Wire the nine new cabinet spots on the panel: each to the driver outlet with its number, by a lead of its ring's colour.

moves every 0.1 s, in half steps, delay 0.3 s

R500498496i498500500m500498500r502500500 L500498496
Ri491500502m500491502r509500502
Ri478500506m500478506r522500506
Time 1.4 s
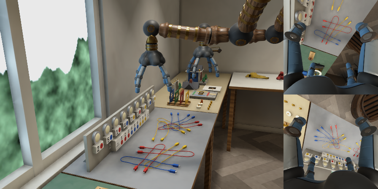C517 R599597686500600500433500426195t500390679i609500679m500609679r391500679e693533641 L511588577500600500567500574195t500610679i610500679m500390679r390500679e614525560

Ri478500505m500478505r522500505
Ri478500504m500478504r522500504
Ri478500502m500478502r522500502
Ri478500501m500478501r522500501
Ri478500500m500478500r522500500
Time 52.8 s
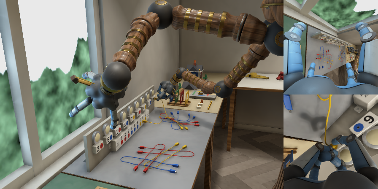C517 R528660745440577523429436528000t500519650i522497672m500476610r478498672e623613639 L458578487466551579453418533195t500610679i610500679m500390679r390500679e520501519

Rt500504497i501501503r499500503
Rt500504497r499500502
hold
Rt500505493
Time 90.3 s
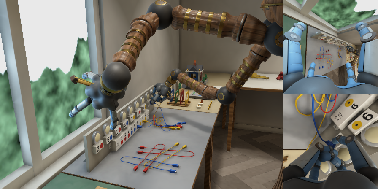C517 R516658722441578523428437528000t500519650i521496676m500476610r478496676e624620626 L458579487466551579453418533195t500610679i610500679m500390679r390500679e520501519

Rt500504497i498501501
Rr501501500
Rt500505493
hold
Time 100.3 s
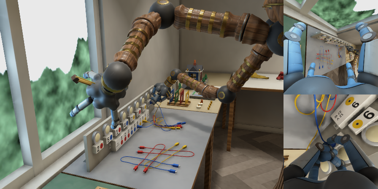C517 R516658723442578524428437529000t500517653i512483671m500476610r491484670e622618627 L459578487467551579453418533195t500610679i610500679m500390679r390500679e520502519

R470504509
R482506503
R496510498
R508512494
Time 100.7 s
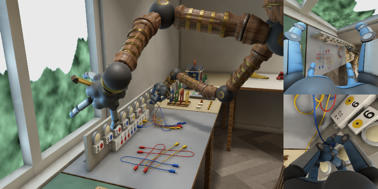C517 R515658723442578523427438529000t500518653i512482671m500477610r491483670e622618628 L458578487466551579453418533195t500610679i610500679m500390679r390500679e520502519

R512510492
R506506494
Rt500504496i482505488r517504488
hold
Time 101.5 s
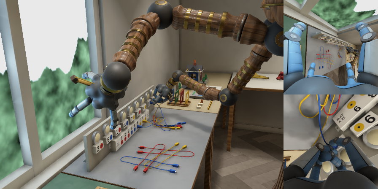C517 R518660721441577524429436528000t500517654i511495672m500477610r490496672e626621624 L458578487466551579453418533195t500610679i610500679m500390679r390500679e520501519

Ri509501500r491502500
Rt500504496i510502503r489502503
Ri505503505r495502505
Rt500504497i498503503r502502503
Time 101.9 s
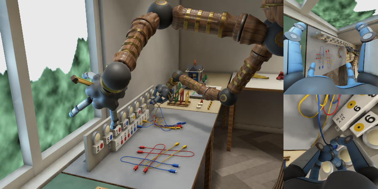C517 R518660721440577524429436528000t500519650i517495672m500476610r484496671e626621624 L458578487466551579453418533195t500610679i610500679m500390679r390500679e520501519

Ri495502502r505502502
Rt500504497i498501502r502501502
Rt500504498i501501503r499501503
Rt500504496i501501502
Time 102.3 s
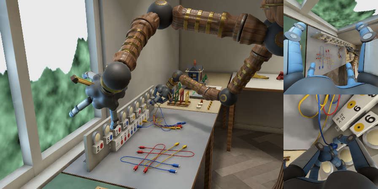C517 R518660721440577524429436528000t500518651i524498676m500476610r476498676e626621624 L458578487466551579453418533195t500610679i610500679m500390679r390500679e520501519

Rt500505493
hold
R502498498
R506498496
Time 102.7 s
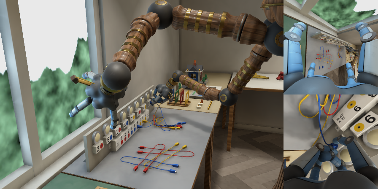C517 R518660722440577524429436528000t500518653i523500679m500476610r478500678e626621624 L458578487466551579453418533195t500610679i610500679m500390679r390500679e520501519

R510498496
R512500496498500500500
R512500494t500504496
Rt500504496
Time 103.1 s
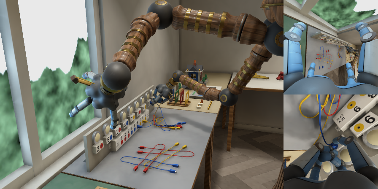C517 R519660721440577524429436528000t500519650i522500679m500476610r478500679e627622624 L458578487466551579453418533195t500610679i610500679m500390679r390500679e520501519

Rt500504497
Rt500504497
Rt500504498
Rt500504496i491500499r509500499
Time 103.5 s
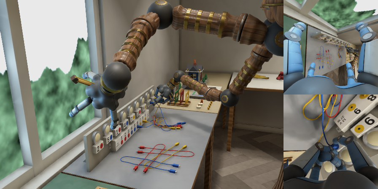C517 R521661720441577524429436529000t500518651i522500679m500476610r478500679e628622623 L458578487466551579453418533195t500610679i610500679m500390679r390500679e520501519

Rt500505493i482500490r518500490
Ri481500489r519500489
Ri482500488r518500488
Ri483500488r517500488
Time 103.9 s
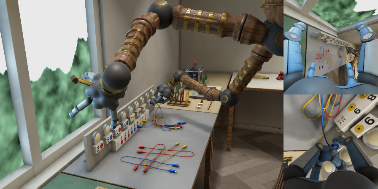C517 R520660720441577524429436529000t500518653i518500678m500476610r482500678e628622623 L458578487466551579453418533195t500610679i610500679m500390679r390500679e520501519

hold
hold
Ri483499488r517500488
Rt500504497
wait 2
R498496502
R490494506500498502500
R478494509
R468494513
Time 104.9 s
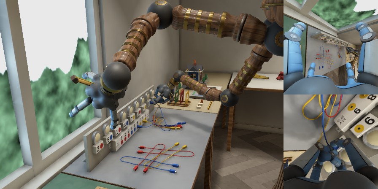C517 R520661721441577524429436529000t500518652i510500673m500476610r490500673e628622623 L458578487466551579453418533195t500610679i610500679m500390679r390500679e520501519

R461492515t500505494i483506488r517506489
R459492517i482508488r516508489
R457498515
R455502515t500504496
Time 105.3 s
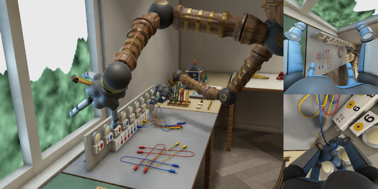C517 R518660722440577523429436528000t500518652i511493673m500476610r490494672e625620626 L458578487466551579453418533195t500610679i610500679m500390679r390500679e520501519

R459506515i481516490
R463510515t500504497
R465506517
R465502517
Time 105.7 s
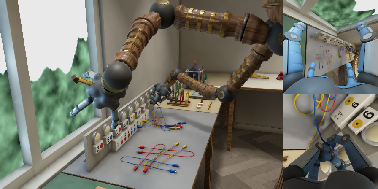C517 R515658723441578523428437529000t500519650i512481671m500476610r491483670e622618628 L459578487467551579453418533195t500610679i610500679m500390679r390500679e520502519

hold
R466502511
R480504505
R496508498
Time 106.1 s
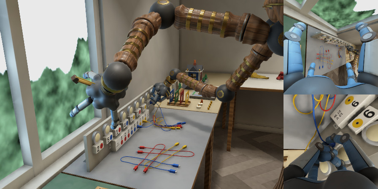C517 R515658723442578522427438529000t500518652i512479669m500476610r491481668e621617629 L459578487466551579453418533195t500610679i610500679m500390679r390500679e520502519

R508512494
R512510490
R506504492
hold
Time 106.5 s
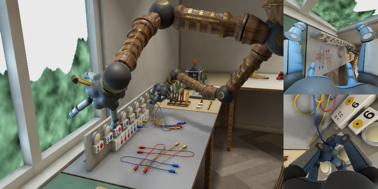C517 R516659723442578523428437529000t500518652i511484671m500476610r491486670e623619627 L458578487466551579453418533195t500610679i610500679m500390679r390500679e520502519

R496498498
hold
Rt500504496i504500499r495500500
Rt500504497i509499500r491499500
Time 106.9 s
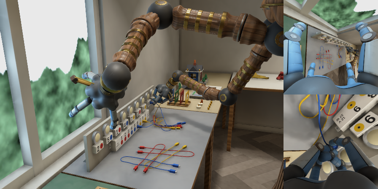C517 R518660721440577523429436528000t500518652i511494672m500476610r490496672e626621625 L458578487466551579453418533195t500610679i610500679m500390679r390500679e520501519

Rt500504497r491499500
Ri509499500r491500500
Rt500505493i510501502r488501503
Ri505504504r494503505
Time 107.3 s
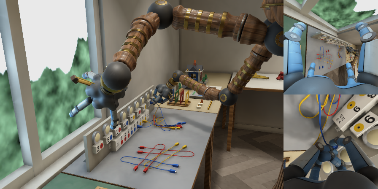C517 R518660721440577523429436528000t500518653i513494672m500476610r487495671e626621625 L458578487466551579453418533195t500610679i610500679m500390679r390500679e520501519

Rt500505493i498505503r502504503
hold
Ri497502502r504502502
Rt500504496i501501503r500501503
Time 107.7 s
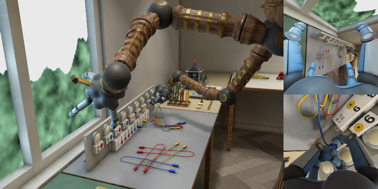C517 R518660721440576523429435528000t500518651i525495674m500476610r475497674e626621625 L458578487466551579453418533195t500610679i610500679m500390679r390500679e520501519

hold
Rt500504497r499500502
Rt500504497
R504494498t500504497
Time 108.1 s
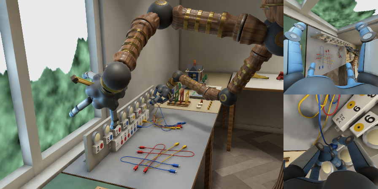C517 R518660722440576523429435528000t500518651i522499678m500476610r478500678e626621625 L458578487466551579453418533195t500610679i610500679m500390679r390500679e520501519

R514480494t500504498
R527464485t500504496
R537456463t500505493
R538460437500498500500
R515484410500496500500
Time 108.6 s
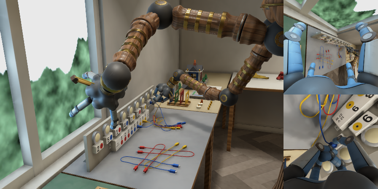C517 R519659721440576523429435528000t500518653i523499678m500476610r477500679e627622624 L458578487466551579453418533195t500610679i610500679m500390679r390500679e520501519

R486508393500494500500
R472520389500492500500
R470520389500492500500
R474520389498494500500t500504496
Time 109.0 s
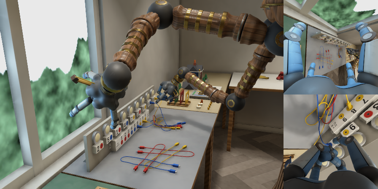C517 R525652705439576523429435527000t500519650i523499678m500476610r477500679e634627616 L458578487466551579453418533195t500610679i610500679m500390679r390500679e520501519

R474518389498494500500t500504497
R474518389500492500500t500504497
R474518389500492500500t500504497
R474518391500494500500t500504498
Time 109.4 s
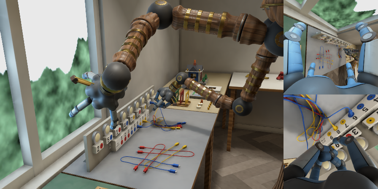C517 R518657680439576520427436523000t500518651i523499678m500476610r477500679e641631606 L458578487466551579453418533195t500610679i610500679m500390679r390500679e520501519

R474518391500494500500t500504496
R474520391498492500500t500505493
R474518391498492502500
R474518391500494500500
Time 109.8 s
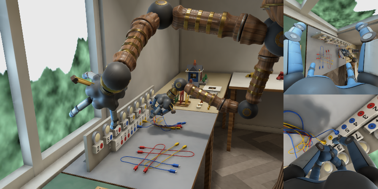C517 R512661655438577517426436519000t500517654i523499678m500476610r477500679e647633600 L458578487466551579453418533195t500610679i610500679m500390679r390500679e520501519

R474518391500494500500
R474518391500494500500
R476520391500494500500
R474518391500492502500t500504496
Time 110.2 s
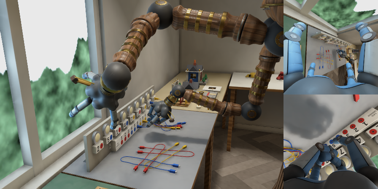C517 R507665633438577514425436516000t500519650i523499678m500476610r477500679e649633595 L458578487466551579453418533195t500610679i610500679m500390679r390500679e520501519

R475516395498492502500t500504497
R481512417498494500500t500504497
R488508446t500504497
R495506472t500504498
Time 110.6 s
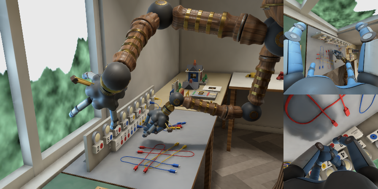C517 R500670605437577511424436512000t500518651i523499678m500476610r477500679e648633592 L458578487466551579453418533195t500610679i610500679m500390679r390500679e520501519

R500504494t500504496
R504502502t500505493
R504502502
R502500502
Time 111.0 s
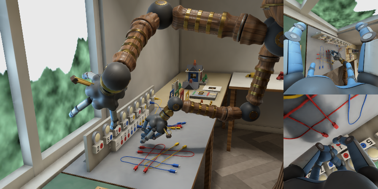C517 R497672595437577509424436511000t500518653i523499678m500476610r477500679e646633591 L458579487466551579453418533195t500610679i610500679m500390679r390500679e520501519

hold
hold
hold
Rt500504496
Rt500504497
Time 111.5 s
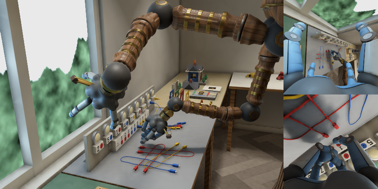C517 R497673595436577509424436511000t500519650i523499678m500476610r477500679e646633591 L458578487466551579453418533195t500610679i610500679m500390679r390500679e520501519

R504498502t500504497
Rt500504498
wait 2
Rt500505493
R502500502
R504512502500502500500t500505493
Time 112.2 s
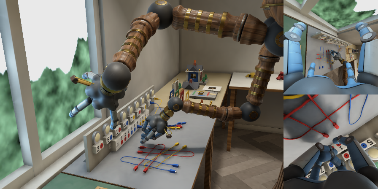C517 R497673595437577509424436511000t500517653i523499678m500476610r477500679e646633591 L458578487466551579453418533195t500610679i610500679m500390679r390500679e520501519

R504524500
R504538500500504500500
R504544500500504502500t500504496
R506536500t500504497
R504520500500502500500
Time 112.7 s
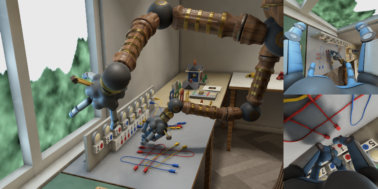C517 R498676595437577510424436512000t500519650i523499678m500476610r477500679e646633591 L458578487466551579453418533195t500610679i610500679m500390679r390500679e520501519

R502506502t500504497
Rt500504497
R504500500t500504498
Rt500504496r500500499
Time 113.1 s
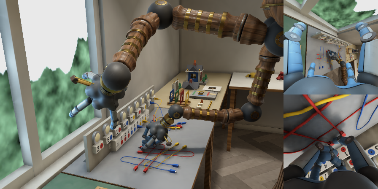C517 R498683595437577511425436513000t500518652i523499678m500476610r477500679e647633591 L458578487466551579453418533195t500610679i610500679m500390679r390500679e520501519

Rt500505493i499500501r500499499
hold
Rt500505493i502500500r513500496
Ri487500496r512500497
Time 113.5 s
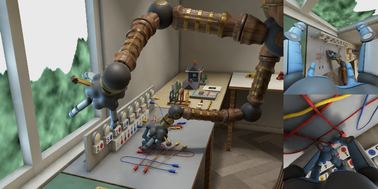C517 R498684595437577511425436514000t500518653i523500678m500477610r478500679e647633591 L458578487466551579453418533195t500610679i610500679m500390679r390500679e520501519

Ri487499496r512500496
Rt500504496i489499497r513500494
Rt500504497r514500494
hold
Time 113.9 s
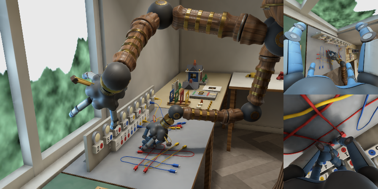C517 R498684595437577511424436514000t500519650i517501678m500476610r487500676e647633591 L458578487466551579453418533195t500610679i610500679m500390679r390500679e520501519

Rt500504497i492499496r511501494
Rt500504497i491499495
Rt500504498i490499495
Rt500504496
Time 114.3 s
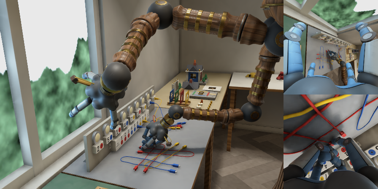C517 R498684595437577511425436514000t500518652i517500679m500476610r490500676e647633591 L458578487466551579453418533195t500610679i610500679m500390679r390500679e520501519

hold
hold
R502492502
R502480502
R502466500
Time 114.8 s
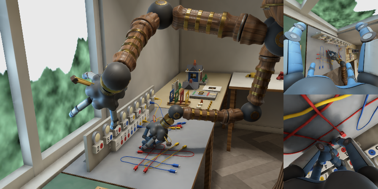C517 R498684595437577511425436514000t500518653i517501679m500476610r490500676e647633591 L458578487466551579453418533195t500610679i610500679m500390679r390500679e520501519

R500458500
R502464500
R502474502
R502488502
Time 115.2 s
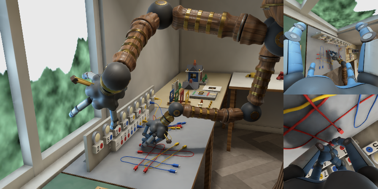C517 R498679595437577511425436514000t500518652i518500679m500476610r490500676e647633591 L458578487466551579453418533195t500610679i610500679m500390679r390500679e520501519

hold
hold
R502498500i481500489r518500488
Rt500505493
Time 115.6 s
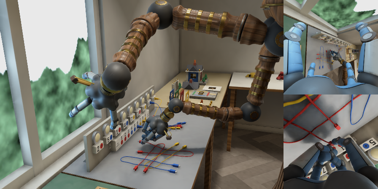C517 R498674595437577511424436514000t500518653i518500679m500476610r490500676e647633591 L458578487466551579453418533195t500610679i610500679m500390679r390500679e520501519

hold
hold
hold
hold
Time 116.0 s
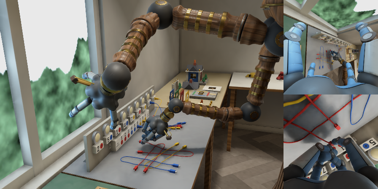C517 R498674595437577511425436514000t500518651i518500679m500476610r491500676e647633591 L458578487466551579453418533195t500610679i610500679m500390679r390500679e520501519

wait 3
R496486514500508500500
R485480530500518500500
R464500547500524500500
R448524556500526500500
R453526542500518502500
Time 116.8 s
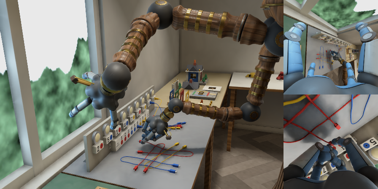C517 R498673596437577513425436515000t500518651i518500679m500475610r491500676e646633591 L458578487466551579453418533195t500610679i610500679m500390679r390500679e520501519

R467518523
R482508509
R494500504
hold
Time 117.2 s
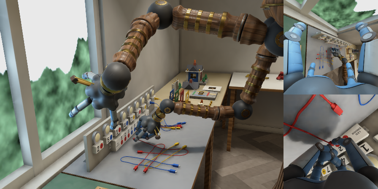C517 R488677607440577523429436528000t500518650i518500679m500476610r491500676e635630592 L458579487466551579453418533195t500610679i610500679m500390679r390500679e520501519

R500498500500500500500
hold
hold
hold
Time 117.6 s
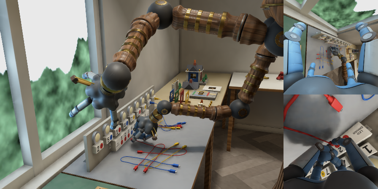C517 R485678608440576524429435528000t500518650i518500679m500476610r491500676e632629593 L458578487466551579453418533195t500610679i610500679m500390679r390500679e520501519

hold
R498498508500490502500
R491496516502482502500
R485496518500488502500
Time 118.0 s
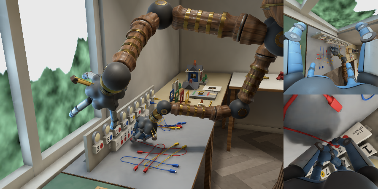C517 R485678608440576524429436528000t500518651i518500679m500475610r491500676e632629593 L458578487466551579453418533195t500610679i610500679m500390679r390500679e520501519

R480498511
R480498509500498500500
R486498508
R488496508
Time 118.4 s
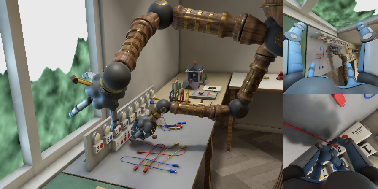C517 R482678610437576519427435522000t500518650i518500679m500476610r491500676e631629594 L458578487466551579453418533195t500610679i610500679m500390679r390500679e520501519

R490498508
R492500506
R490500506
R492498506
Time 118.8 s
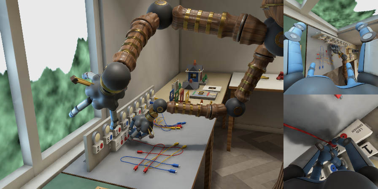C517 R478677611438576518427435521000t500518650i518500679m500476610r491499676e627627595 L458579487466551579453418533195t500610679i610500679m500390679r390500679e520501519

hold
hold
Rt500504498i504500500r491500501
Rt500504499i507500500
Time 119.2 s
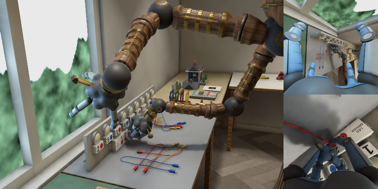C517 R477678612438576518427435521000t500518651i518498679m500476610r491497675e625627595 L458578487466551579453418533195t500610679i610500679m500390679r390500679e520501519

Rt500504497i508501500r491500501
Rt500505493r491500500
Ri500501500r492502502
Ri497501500r495502503
Ri497501500r498502503
